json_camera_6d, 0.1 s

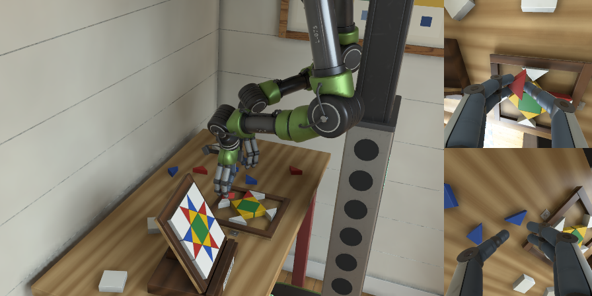R 83 47 1638, 8 96 26, 44 20 -88, 29, tips 0 -23 146, 12 22 147, -12 23 147. L 9 128 1468, -11 96 26, 39 -20 90, 15, tips 0 17 145, 12 -15 146, -12 -16 147. Base. Camera 846, 3 -89 -45
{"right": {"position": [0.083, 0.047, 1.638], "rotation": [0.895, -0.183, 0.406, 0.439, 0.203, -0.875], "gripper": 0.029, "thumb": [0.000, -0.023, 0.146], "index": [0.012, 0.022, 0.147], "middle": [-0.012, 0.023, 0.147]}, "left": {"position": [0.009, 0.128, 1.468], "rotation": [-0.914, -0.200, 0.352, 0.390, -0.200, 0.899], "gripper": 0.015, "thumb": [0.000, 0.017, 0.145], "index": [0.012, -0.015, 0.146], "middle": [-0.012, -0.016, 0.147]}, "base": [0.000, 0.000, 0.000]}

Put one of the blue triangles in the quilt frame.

{"right": {"position": [0.085, 0.032, 1.670], "rotation": [0.968, -0.094, 0.231, 0.249, 0.295, -0.923], "gripper": 0.029, "thumb": [0.000, -0.023, 0.145], "index": [0.012, 0.023, 0.147], "middle": [-0.012, 0.023, 0.147]}, "left": {"position": [0.055, 0.128, 1.470], "rotation": [-0.918, -0.204, 0.341, 0.371, -0.136, 0.919], "gripper": 0.001, "thumb": [0.000, 0.012, 0.143], "index": [0.012, -0.011, 0.145], "middle": [-0.012, -0.010, 0.145]}, "base": [0.000, 0.000, 0.000]}
